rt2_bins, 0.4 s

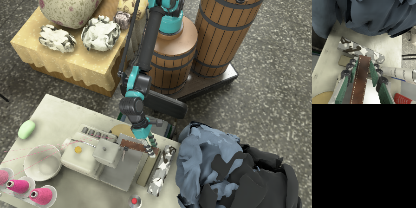R 655 705 145, -12 59 -80, 63 67 40, 33. Camera 788 942 1223, -20 -37 -91, -91 41 3

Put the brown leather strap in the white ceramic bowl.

0 147 83 181 145 136 99 254
